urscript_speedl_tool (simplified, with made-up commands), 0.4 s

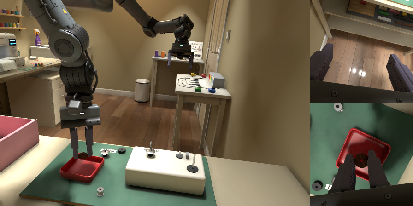R -169 319 483, 9 97 -21, -92 0 -40, 24. L 131 155 1009, -7 72 -69, -100 -3 6, 94. Base. Camera 1190, 2 33 94, 100 -7 0

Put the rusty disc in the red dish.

right: speedl(in_tool([-0.002, 0.001, 0.011, 0.00, 0.00, 0.00]), a=5)
right: rq_move(194)
left: speedl(in_tool([0.000, 0.000, 0.000, 0.00, 0.00, 0.00]), a=5)
left: rq_move(0)
set_base([0.000, 0.000, 0.000])
